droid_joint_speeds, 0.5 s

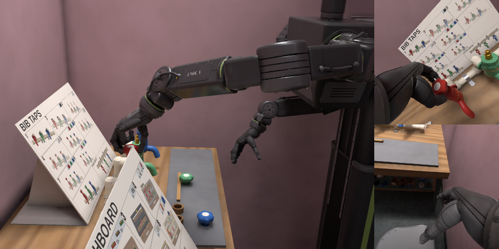R joints -54 2 10 136 24 -55 30, 206 -198 -24, -3 54 -84, 84 -44 -31, 81, tips 13 -10 103, 18 89 104, 3 90 105, -11 90 102, -24 88 86. L joints 96 41 -110 94 59 -51 62, 611 170 178, 1 0 -100, -99 10 -1, 34, tips 12 -16 104, 20 -63 105, 4 -62 105, -9 -36 47, -18 -35 43. Torso joints 759. Camera 573 1099 570, -11 -94 -33, -99 10 3

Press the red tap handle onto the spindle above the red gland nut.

[-0.01, 0.00, 0.00, 0.00, 0.01, 0.01, 0.00, 0.00, 0.000, 0.000, 0.000, 0.000, 0.000, 0.000, 0.000, 0.000, 0.000, 0.000, 0.000, 0.000, 0.000, 0.000, 0.000, 0.11, 0.02, -0.01, 0.05, 0.09, -0.05, -0.03, 0.77, 0.000, 0.000, 0.000, 0.000, 0.000, 0.000, 0.000, 0.000, 0.000, 0.000, 0.000, 0.000, 0.000, 0.000, 0.000, 0.000]
